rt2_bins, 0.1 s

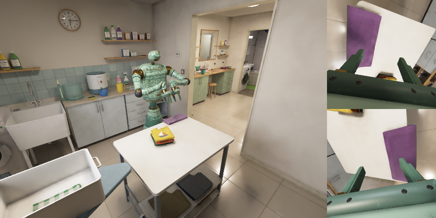R 462 -91 1030, 47 0 -88, -88 -1 -47, 81. L 459 48 1031, 47 -1 -88, 88 2 47, 81. Base. Camera 1688 -1087 1637, -73 55 -40, 61 79 -2

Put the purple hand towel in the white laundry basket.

0 123 129 116 128 123 129 59 122 130 116 128 124 129 60 128 128 128
